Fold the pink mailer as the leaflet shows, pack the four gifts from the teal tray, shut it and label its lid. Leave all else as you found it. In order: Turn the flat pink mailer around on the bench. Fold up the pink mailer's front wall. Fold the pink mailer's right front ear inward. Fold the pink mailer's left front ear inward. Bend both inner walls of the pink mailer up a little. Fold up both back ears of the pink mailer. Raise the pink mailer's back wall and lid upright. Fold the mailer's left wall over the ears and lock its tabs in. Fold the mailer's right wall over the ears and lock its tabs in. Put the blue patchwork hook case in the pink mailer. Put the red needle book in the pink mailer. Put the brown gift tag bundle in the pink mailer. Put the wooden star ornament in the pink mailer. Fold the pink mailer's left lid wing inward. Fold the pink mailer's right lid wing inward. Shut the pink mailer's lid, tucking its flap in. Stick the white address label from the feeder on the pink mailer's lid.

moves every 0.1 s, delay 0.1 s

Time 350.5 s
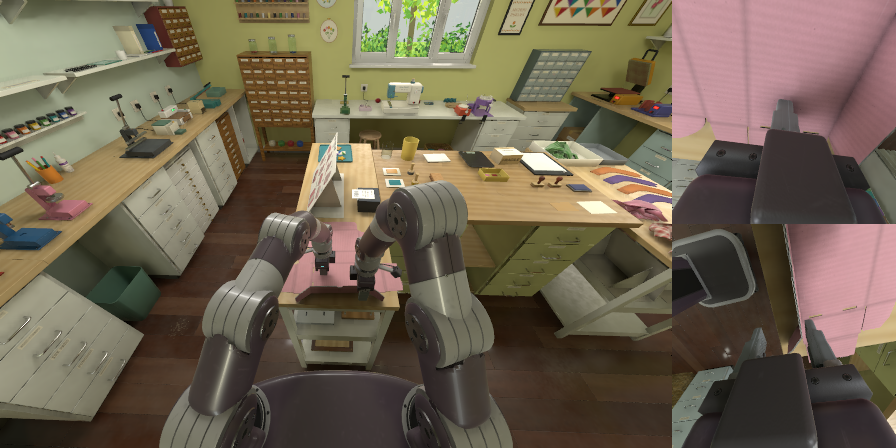C543 R519672347500600504503496600057e528554313 L485691379500600501497501400000e470585331

R516524463497500500500
R519535476497500500500
R521540490497500500500
R528526509
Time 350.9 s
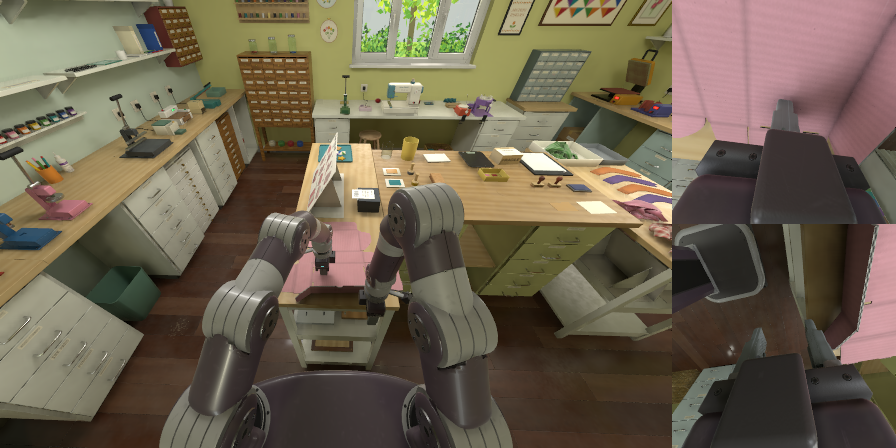C543 R526684333500600501503499600057e529557316 L486691379500600501497501400000e470585331

R535509524
R529501529
R515499528
R503499529
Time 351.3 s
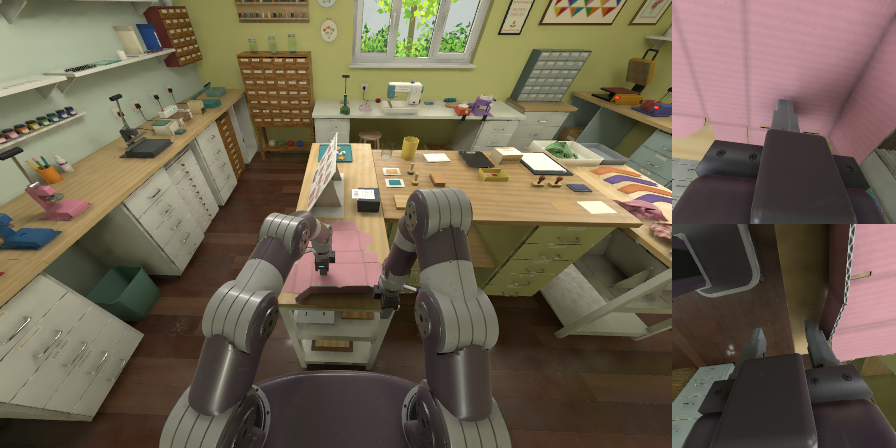C543 R538689343499600499503501600057e539564323 L485691379500600501497501400000e470585331

R494499529
R485495525
R478490520
R474486512
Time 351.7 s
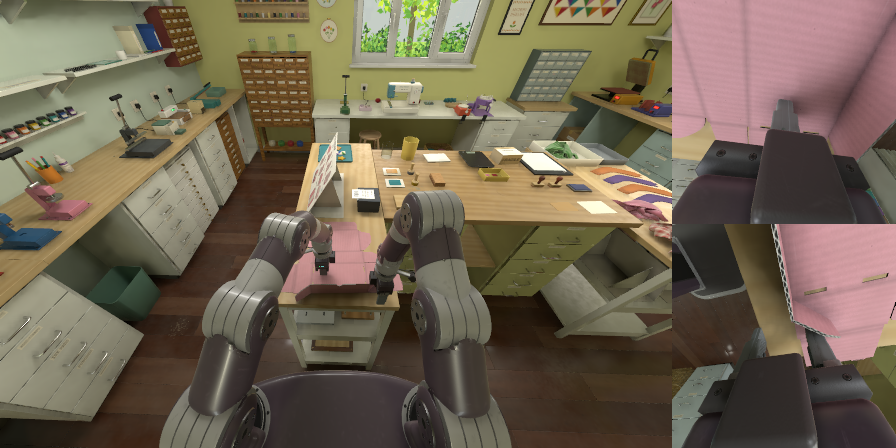C543 R535688354500600499503501600057e538566326 L485691379500600501497501400000e470585331

R472484506
R470487502
R470492500500500500460
R481496498500500501460
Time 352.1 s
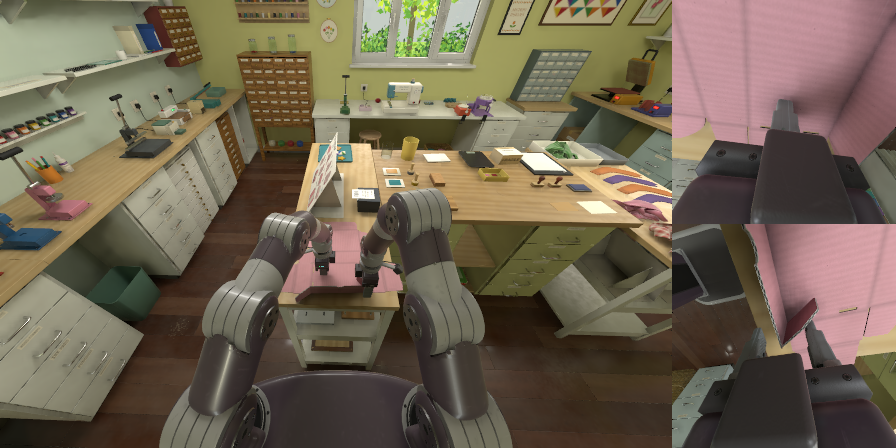C543 R523682357501600500503500600057e531564323 L485691379500600501497501400000e470585331

R494499498500500501460
R500500498500500501482
hold
hold
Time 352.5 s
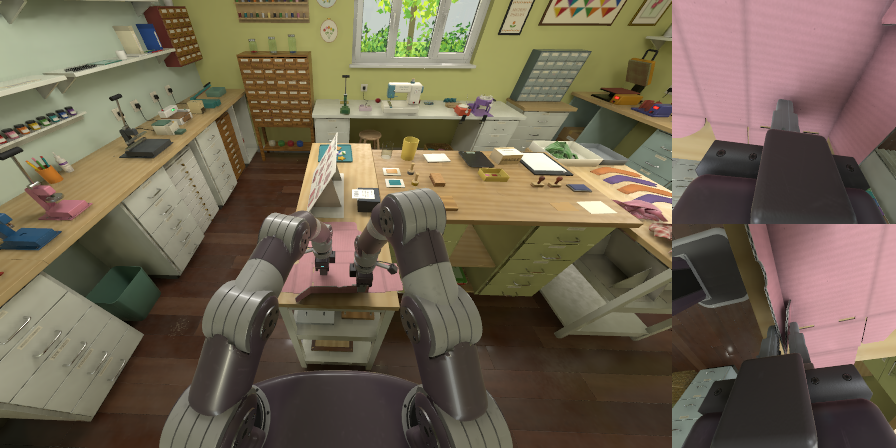C543 R519681357500600500503500600013e528563322 L486691379500600501497501400000e470585331

hold
hold
hold
hold
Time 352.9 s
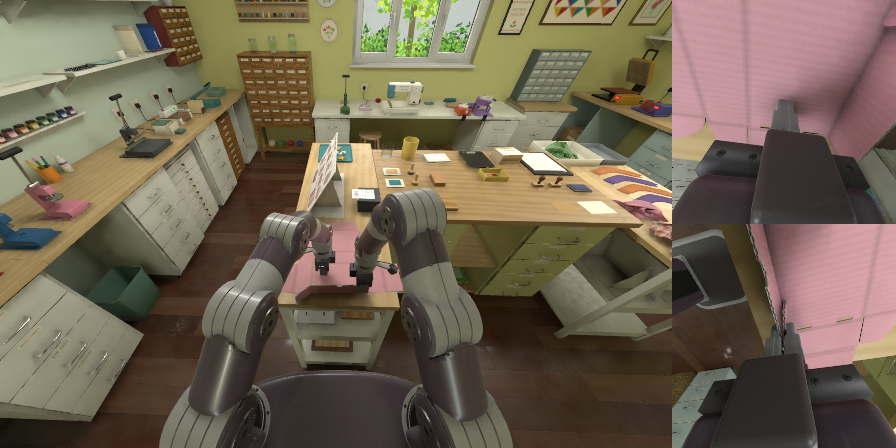C543 R519681357500600502504498600009e528563321 L486691379500600501497501400000e470585331

R500500497498499499514
R501500499498499499532
R506499505
R512500508 L499509497499500500500
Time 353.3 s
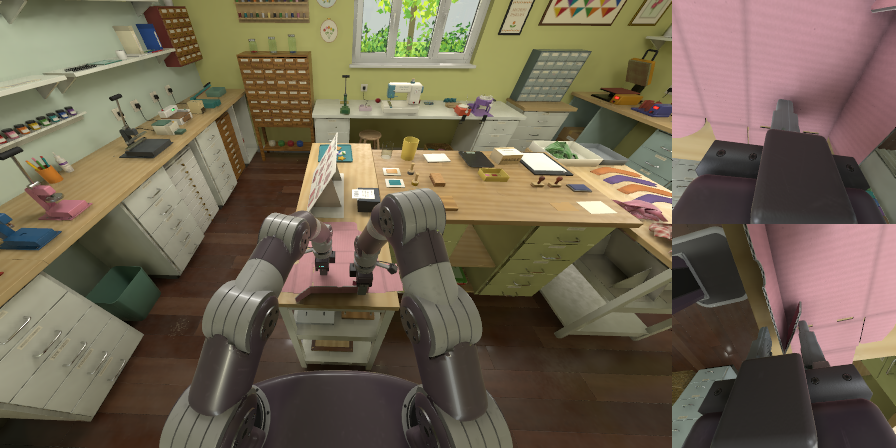C543 R520681357500600501503499600041e528563322 L486691379500600501497501400000e470585331

R519500505
R525500501
R526499501
R524501504500500500520
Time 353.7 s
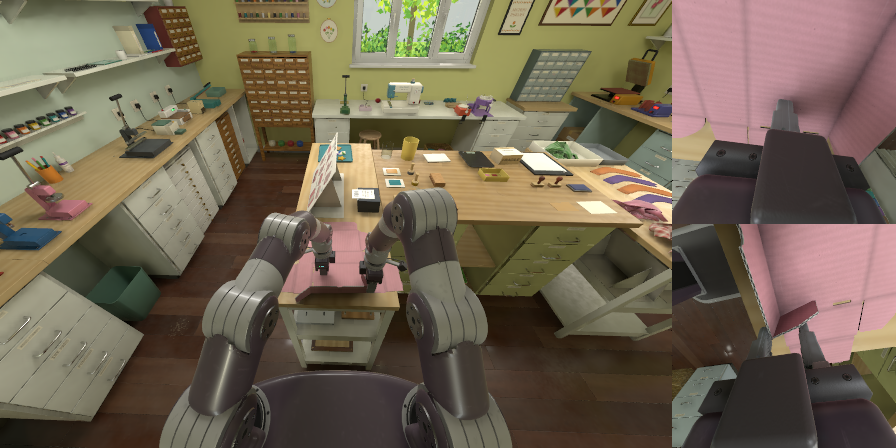C543 R529681359500600500503500600041e533564323 L486691379500600501497501400000e470585331

R517511515
R510521524
R505520517
R501515506
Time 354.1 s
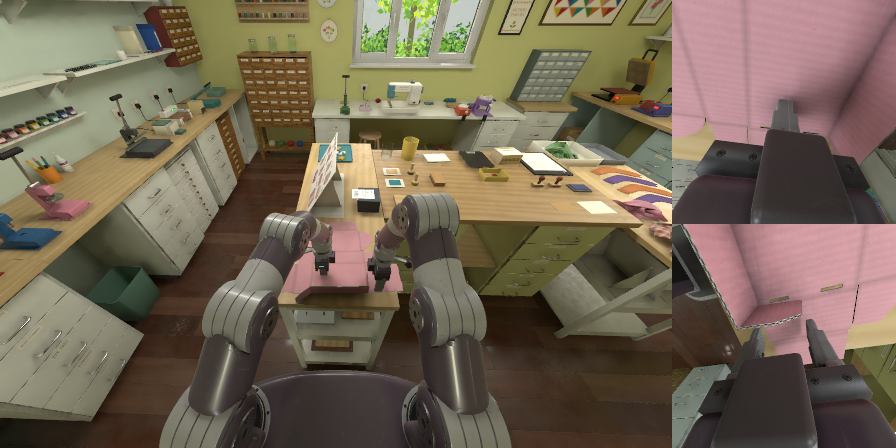C543 R536687366500600499503501600061e538570328 L485691379500600501496501400000e470585331

R499512501
R499510500
R500506500
hold
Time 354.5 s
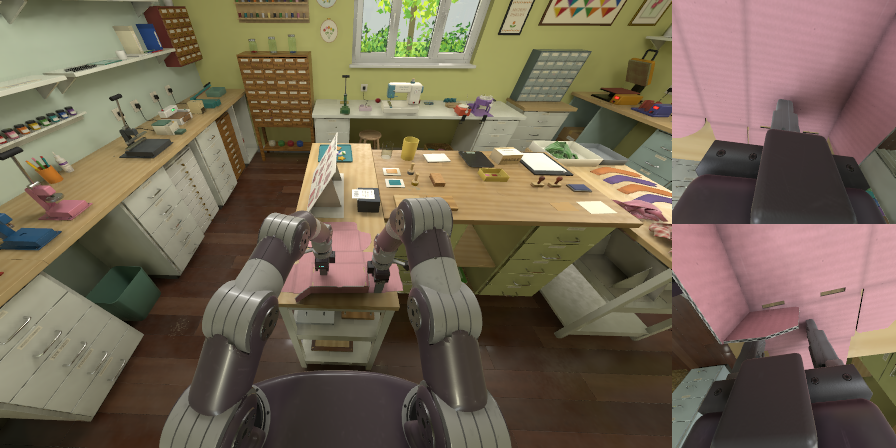C543 R536692367500600500503500600060e538574331 L486691379500600501497501400000e470585331

hold
L497489493499500500540
L495468489499500500540
L495453490500500500540
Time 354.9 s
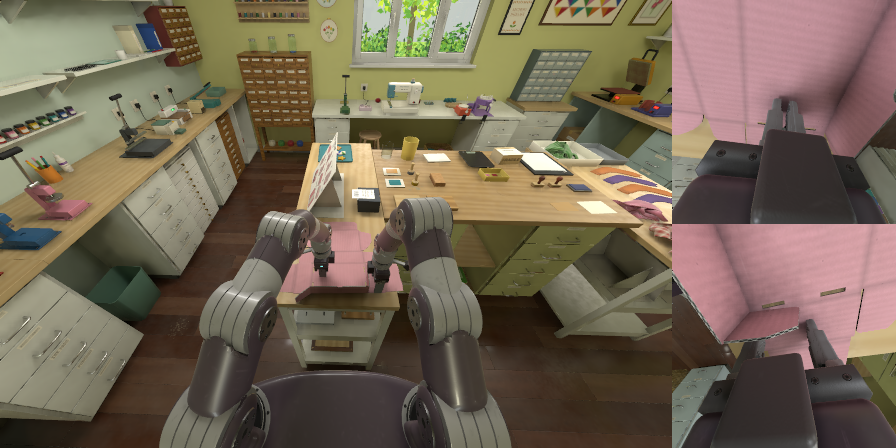C543 R536692366500600500503500600060e538574330 L485688377500600500497500400025e470583330

L495455486500500500518
L496470473
L496485460
L495494454
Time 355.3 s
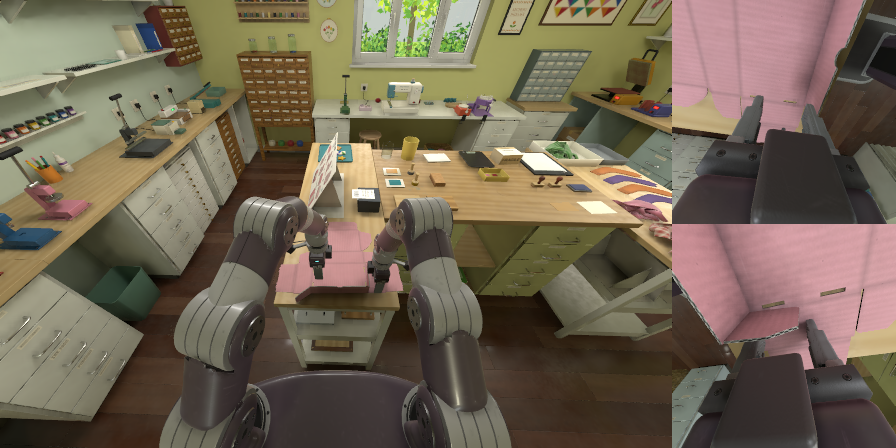C543 R536692366500600500503500600060e539574331 L483672368501600501497501400057e467567321

L495498452
L495500451499499501500
L494503452
L489514458499499500500
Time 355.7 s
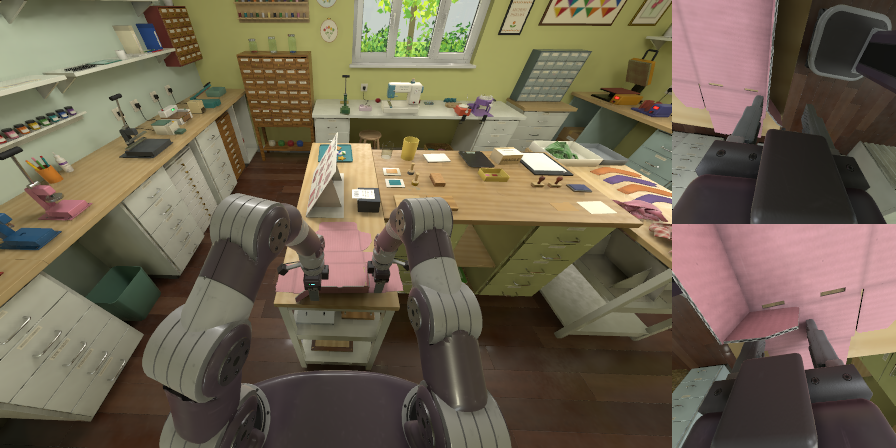C543 R536692367500600500503500600060e539574331 L480671347500600501498501400057e466558310

L484525465
L482534479499499500500
L480537492499499500500
L472524509
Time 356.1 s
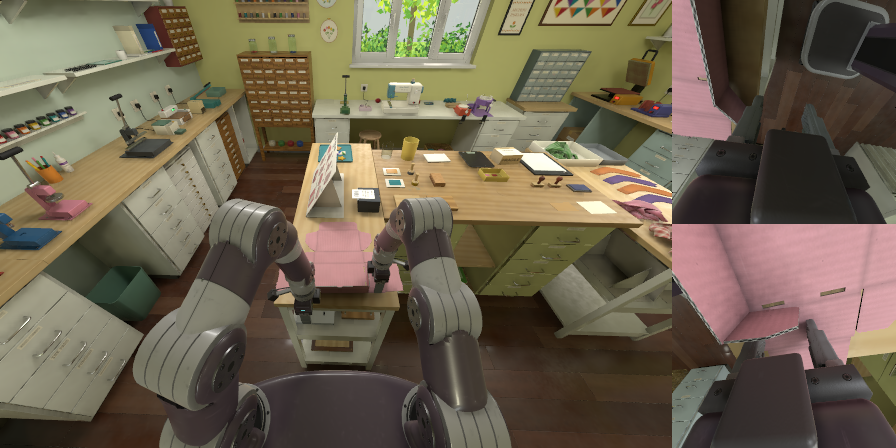C543 R536692367500600500503500600060e538574331 L473684335500600500499500400057e465560310

L466509523
L473501529
L484499530
L496499530
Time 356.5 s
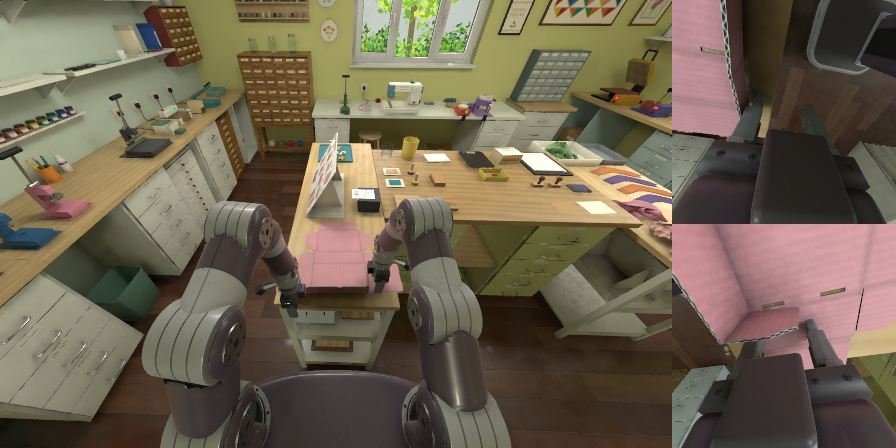C543 R536692366500600500503500600060e539574331 L461688345501600500499500400057e457566318

L506498530
L515495525
L522491519
L525486512
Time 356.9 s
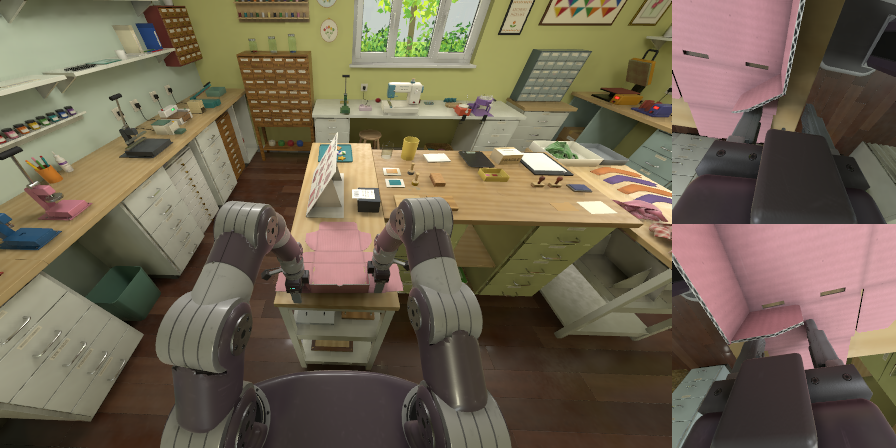C543 R536692366500600500503500600060e539574330 L465687356500600500499500400057e458569322

L527484505
L530487501
L530491499500500500460
L519495498500500500460
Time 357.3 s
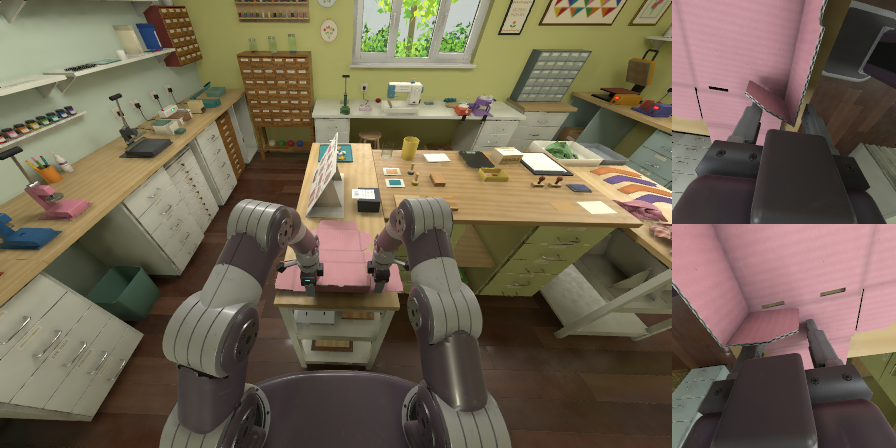C543 R536692366500600500503500600060e539574331 L477681358500600500499500400057e465568320

L507499498500500499460
L500500499500500499479
L499500499
hold
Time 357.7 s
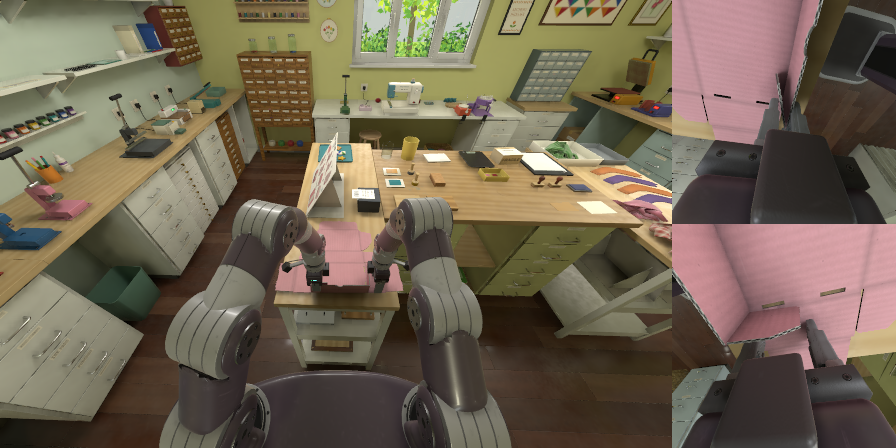C543 R536692366500600500503500600060e538574330 L480681358500600500500500400017e467567319

hold
hold
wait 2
L500499499499501500515
L499499501499501500533
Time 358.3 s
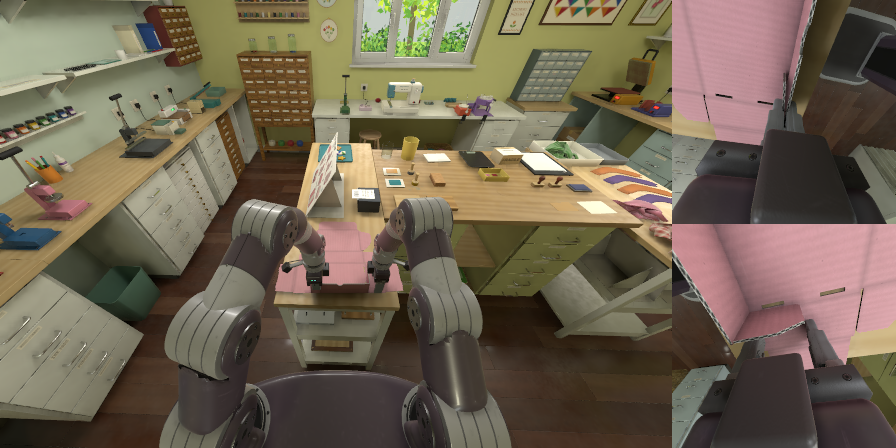C543 R536692366500600500503500600061e538574330 L480681358500600501500501400007e467567319

L494499505
R500501499 L488500508
R500486499 L481500506
R501472499500503500500 L476499502
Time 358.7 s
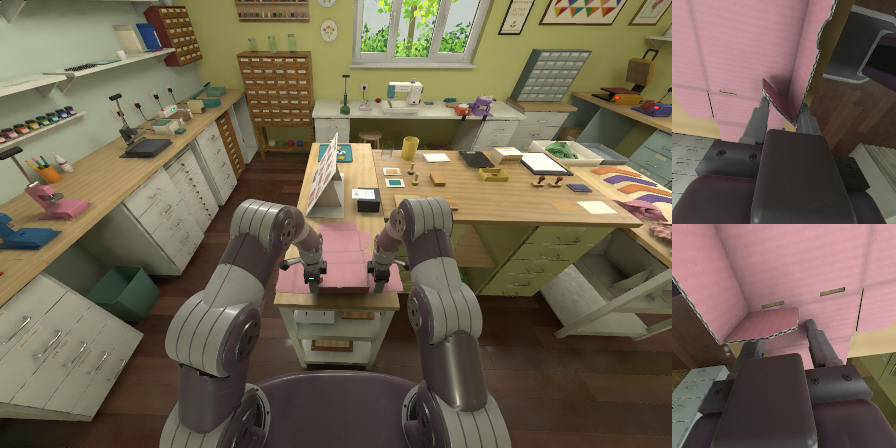C543 R536692366500600500503500600061e538574330 L477681360500600500500500400040e465568320

R507477501499518501500 L474499499
R513491503498534503500 L475499500500497500520
R517498506497540503500 L478500505499482499500
R518499507497541503500 L481501509498466498500
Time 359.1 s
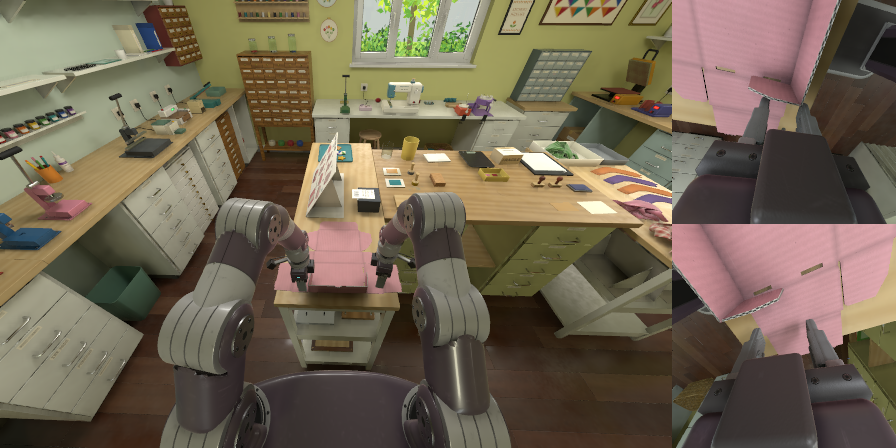C543 R539684367498600499530502596061e542569327 L467681361501600500501499400052e459567321

R517499507497542503500 L481502511497458498500
R517499506497541503500 L481501510497457498500
R517498506497541503500 L481501510498458498500
R516499506497541503500 L481501510498458498500
